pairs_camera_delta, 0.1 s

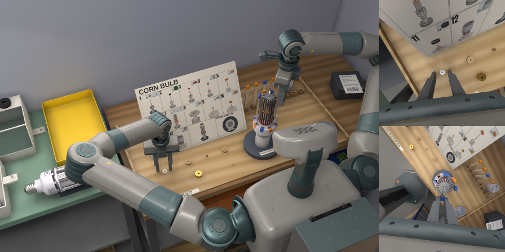R 331 -93 1621, 3 65 76, 39 -70 59, 13. L -99 163 1755, 3 66 76, 99 -10 6, 37. Base. Camera 1468, -2 -65 -76

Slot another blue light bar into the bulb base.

R: position x=+0 y=+5 z=+6 grip=-5 | L: rotation rx=+0.0 ry=+0.0 rz=+0.0 | base forward=+0 left=+0 turn_left=+0.0
